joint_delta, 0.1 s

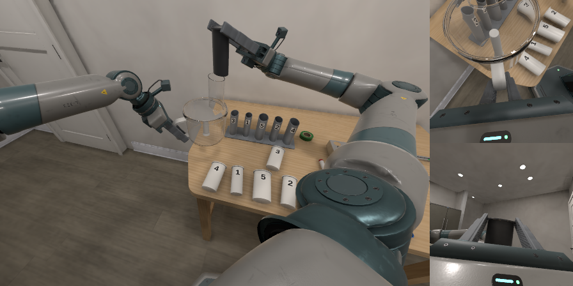R joints 65 89 -60 104 32 60 80, 512 -402 485, 26 84 49, 96 -27 -3, 75. L joints 100 -2 -97 81 -67 57 -27, 550 -263 155, -11 -49 -87, -97 24 -1, 22. Torso joints 621. Camera 120 -57 552, 56 -47 -68, -64 -77 0

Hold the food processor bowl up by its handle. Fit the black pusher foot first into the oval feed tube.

R499475502489496519485490 L498505503505500494499478
